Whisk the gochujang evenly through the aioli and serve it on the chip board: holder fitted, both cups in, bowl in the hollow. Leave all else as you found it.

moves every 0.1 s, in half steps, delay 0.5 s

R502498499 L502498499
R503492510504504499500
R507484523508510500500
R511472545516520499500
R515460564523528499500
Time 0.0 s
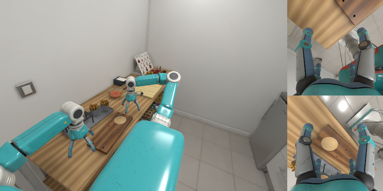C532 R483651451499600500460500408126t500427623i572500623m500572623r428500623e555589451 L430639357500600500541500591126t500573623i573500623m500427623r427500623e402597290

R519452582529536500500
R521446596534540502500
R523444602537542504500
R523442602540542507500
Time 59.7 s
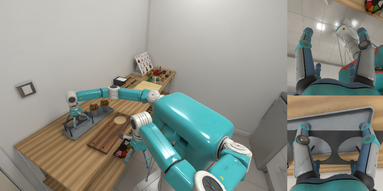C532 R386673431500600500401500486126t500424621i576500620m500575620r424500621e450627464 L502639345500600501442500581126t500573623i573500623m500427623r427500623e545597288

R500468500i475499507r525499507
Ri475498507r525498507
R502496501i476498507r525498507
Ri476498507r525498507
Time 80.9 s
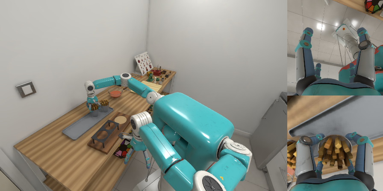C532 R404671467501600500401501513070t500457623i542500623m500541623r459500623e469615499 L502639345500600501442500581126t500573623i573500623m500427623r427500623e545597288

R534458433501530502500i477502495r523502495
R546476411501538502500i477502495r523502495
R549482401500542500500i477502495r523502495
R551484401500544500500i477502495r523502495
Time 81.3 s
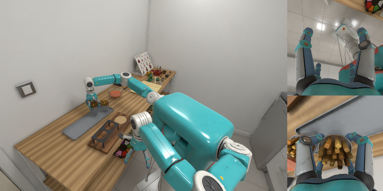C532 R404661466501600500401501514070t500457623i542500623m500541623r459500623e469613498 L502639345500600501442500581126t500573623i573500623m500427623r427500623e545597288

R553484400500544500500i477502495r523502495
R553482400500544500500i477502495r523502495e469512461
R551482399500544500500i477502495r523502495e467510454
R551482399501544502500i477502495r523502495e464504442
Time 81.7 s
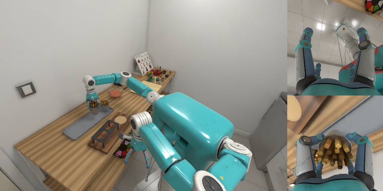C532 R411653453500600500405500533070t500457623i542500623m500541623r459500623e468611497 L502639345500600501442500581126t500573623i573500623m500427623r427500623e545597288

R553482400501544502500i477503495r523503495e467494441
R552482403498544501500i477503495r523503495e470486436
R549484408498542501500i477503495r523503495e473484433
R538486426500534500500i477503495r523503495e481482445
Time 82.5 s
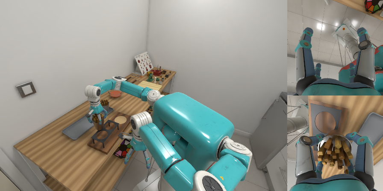C532 R435647407500600500448500586070t500457623i542500623m500541623r459500623e454613476 L502639345500600501442500581126t500573623i573500623m500427623r427500623e545597288

Ri477504495r523504494
Ri477504495r523504495
Ri478504495r523504495
Ri477504496r523504495
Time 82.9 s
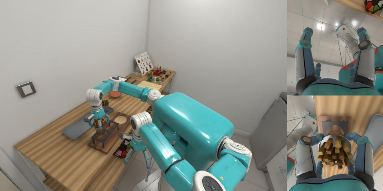C532 R440646397500600500461500592070t500457623i542500623m500541623r459500623e451610467 L502640345500600501442500581126t500573623i573500623m500427623r427500623e545597288

Ri477504495r523504495
Ri477504495r523504495
R502510501i477504495r523504495
R502530501i477504495r523504495
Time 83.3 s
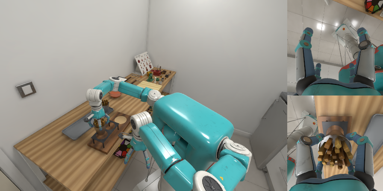C532 R440646397500600500462500592070t500457623i542500623m500541623r459500623e451610467 L502639345500600501442499581126t500573623i573500623m500427623r427500623e545598288

R501544502502498501500i477504495r523504495
R501550502i477504495r523504495
R502550501i477504495r523504495
R502548501i477504495r523504495
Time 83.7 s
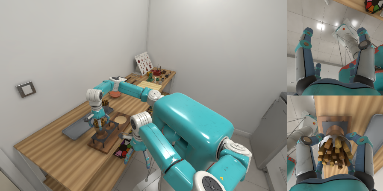C532 R440646397500600500462500592070t500457623i542500623m500541623r459500623e451610467 L502639345500600501442500581126t500573623i573500623m500427623r427500623e545598288

R502542501i477504495r523504495
R502534501i477505495r523504495
R502522501t500511498i477505495r523505495
Ri477505495r523505495
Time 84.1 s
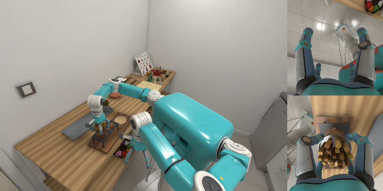C532 R440656397500600501461499592070t500457623i542500623m500541623r459500623e451614467 L502639345500600501442500581126t500573623i573500623m500427623r427500623e545598288

Ri477505495r523505495
Ri477505495r523505495
Ri478503496m500478495r522503495
Rt500505500i489502499m500489499r511502499
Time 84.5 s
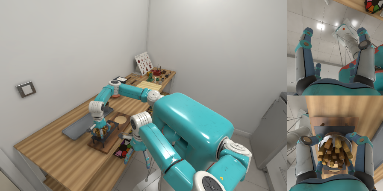C532 R440666397500600501461499592070t500457623i542500623m500541623r459500623e451618468 L502639345500600501442500581126t500573623i573500623m500427623r427500623e545598288

Rt500499500i500500501m500500501r500500501
R500484500t500498500i501500500m500501500r498500500
R500464500t500497500i503500500m500502500r497500500
R502436499t500496500i503500499m500503499r497500499
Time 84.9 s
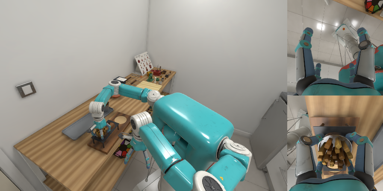C532 R440666398500600500461499592070t500457623i542500623m500541623r459500623e451618469 L502639345500600501442500581126t500573623i573500623m500427623r427500623e545598288

R502414501t500492500i508500500m500510500r491500500
R498420521t500492500i509500500m500510500r490500500
R492444550i507500500r492500500
R485470580t500498500r497500500
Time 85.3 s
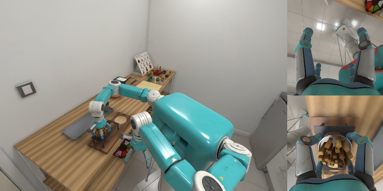C532 R440664397500600501461499592075t500455623i544500623m500543624r456500623e451618468 L502639345500600501442500581126t500573623i573500623m500427623r427500623e545598288

R481492602499500498500
R478502613
R478504620
R480504619
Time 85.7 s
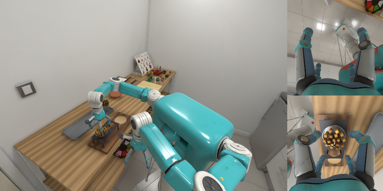C532 R439649400499600501461499592091t500447623i552500623m500552624r448500623e452612469 L502639345500600501442499581126t500573623i573500623m500427623r427500623e545598288

R479504617
R477504618
R477506618
R478506620500500500500
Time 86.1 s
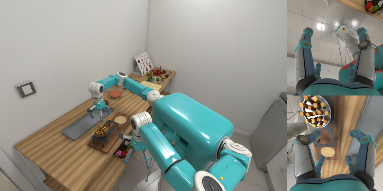C532 R435647420500600500461500592094t500446623i554500623m500554623r446500623e460608486 L502639345500600501442499581126t500573623i573500623m500427623r427500623e545598288

R478504620
R480504613
R481504602500500500500
R485504582
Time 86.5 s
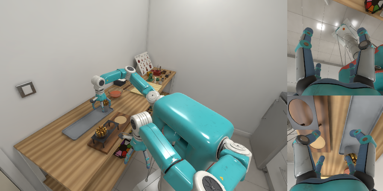C532 R429649448500600500461500592094t500446623i554500623m500554623r446500623e475601501 L502639345500600501442499581126t500573623i573500623m500427623r427500623e545598288

R490502557
R495500531
R499498511
R501498502
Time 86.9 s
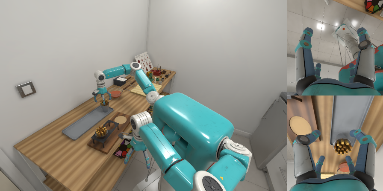C532 R424651473500600500461500592094t500446623i554500623m500554623r447500623e487594507 L502639345500600501442499581126t500573623i573500623m500427623r427500623e545598288

hold
hold
R502514501
R502534501
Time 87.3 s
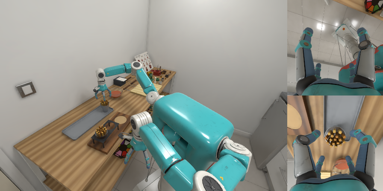C532 R422652484500600500461500592094t500446623i554500623m500554623r447500623e490592507 L502639345500600501442500581126t500573623i573500623m500427623r427500623e545598288

R501548502
R501554502
R502554501
R502548501
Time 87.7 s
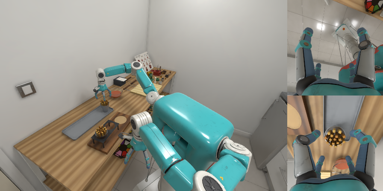C532 R422652484500600500461500592094t500446623i554500623m500554623r447500623e490592507 L502639345500600501442500581126t500573623i573500623m500427623r427500623e545598288

R501538502
R501528502
R500514500
hold
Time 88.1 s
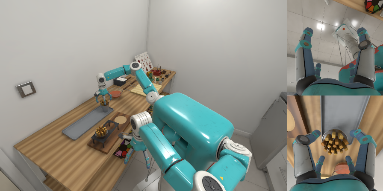C532 R422663484500600500461500592094t500446623i554500623m500554623r447500623e489593507 L502639345500600501442500581126t500573623i573500623m500427623r427500623e545598288

hold
R502496501
Rt500506500i496500500m500497500r504500500
Rt500514500i488500500m500489500r512500500
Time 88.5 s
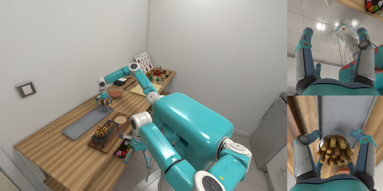C532 R422671484500600500461500592094t500446623i554500623m500554623r447500623e487595507 L502639345500600501442500581126t500573623i573500623m500427623r427500623e545598288

Ri488500500m500489500
Rt500508500i488500500m500489500r512500500
Rt500492500i493500500m500493500r506500500
Rt500497500i494500499m500493499r507500499
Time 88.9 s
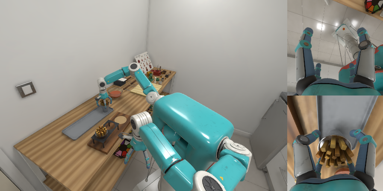C532 R422671484500600500461500592094t500446623i554500623m500554623r447500623e487595507 L502639345500600501442500581126t500573623i573500623m500427623r427500623e545598288

Rt500504499i485500497m500485497r515500497
Rt500512498i479500495m500480495r521500495
Ri480500496m500481496
Rt500508499i480500496
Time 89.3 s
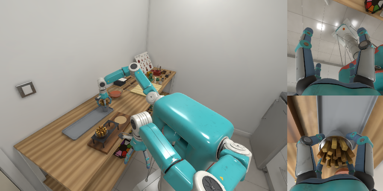C532 R422671484500600500461500592073t500458623i544500623m500545623r456500623e487595507 L502639345500600501442500581126t500573623i573500623m500427623r427500623e545598288

hold
hold
R501492502
R501474502
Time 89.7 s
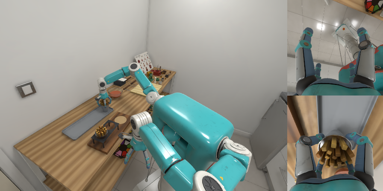C532 R422671484500600500461500592071t500457623i542500623m500541623r459500623e487595507 L502639345500600501442500581126t500573623i573500623m500427623r427500623e545598288

R502452499
R504432493
R507422483e514492506
R517436459e510496505
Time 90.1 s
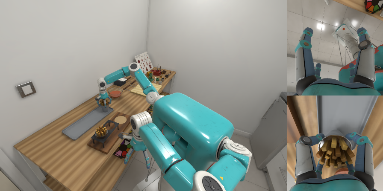C532 R422671484500600500461500592071t500457623i542500623m500541623r459500623e487595507 L502639345500600501442500581126t500573623i573500623m500427623r427500623e545598288

R527458431e502498501
R535470414e493502498
R536472405
R537474403i480501496r519501496
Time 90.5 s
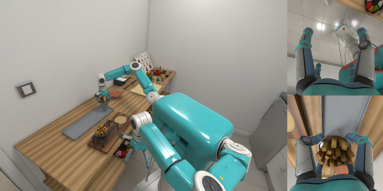C532 R422663484500600500461500592071t500457623i542500623m500541623r459500623e489593507 L502639345500600501442500581126t500573623i573500623m500427623r427500623e545598288

R540476404i480501496r519501496
R539476402i480501496r519501496
R539478402i480501496r519501496
R539484402i480501496r519501496
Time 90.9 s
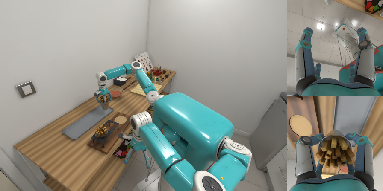C532 R429652468500600500461500592071t500457623i542500623m500541623r459500623e489592508 L502639345500600501442500581126t500573623i573500623m500427623r427500623e545597288

R539492402i480501496r519501496
R536496405i480501496r519501496
R535498414i480501496r519501496e442528447
R528500435i480501496r519501496e459514456
